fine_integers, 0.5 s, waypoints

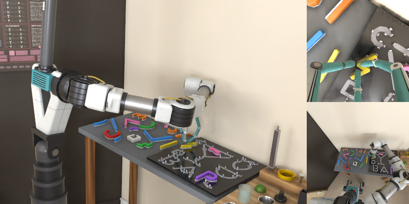R 596 -303 40, 0 3 -100, -3 -100 -3, 15, tips 0 -14 196, 12 7 196, -12 7 195. Base. Camera -766 -1399 833, 67 66 -32, 71 -70 5
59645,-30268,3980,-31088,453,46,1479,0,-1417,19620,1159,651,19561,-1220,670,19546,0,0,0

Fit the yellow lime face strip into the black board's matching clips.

54788,-23799,4180,-31357,903,61,3735,0,-2507,20015,2177,1253,20001,-2212,1264,19993,36,7,-1
